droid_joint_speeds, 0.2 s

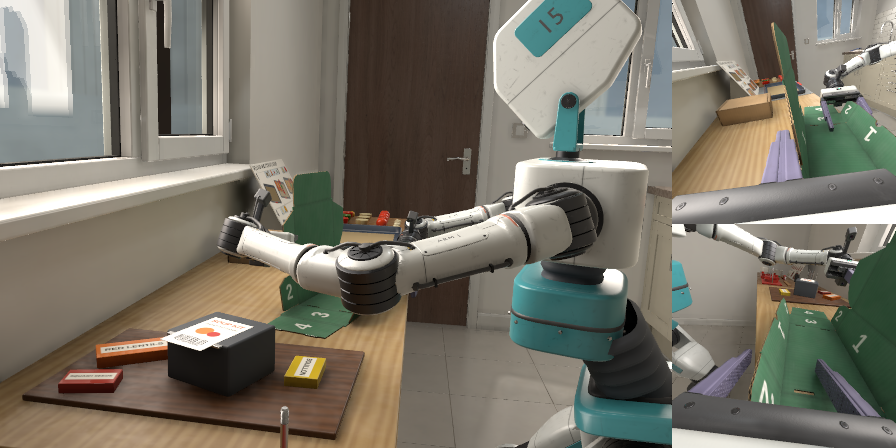R joints 67 55 -83 95 -35 53 -86, 442 -71 798, -8 92 -39, 100 9 0, 112. L joints 69 44 -65 67 -38 61 -76, 612 119 901, 20 -94 -27, -98 -21 0, 0. Torso joints 208. Base. Camera -40 1168 1163, 45 -88 -16, -89 -46 3

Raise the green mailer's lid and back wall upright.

[0.00, 0.00, 0.00, 0.00, 0.00, 0.00, 0.00, 0.13, 0.21, -0.17, -0.16, -0.48, -0.25, 0.14, 0.09, 1.00, 0.000, 0.000, 0.000, 0.00]
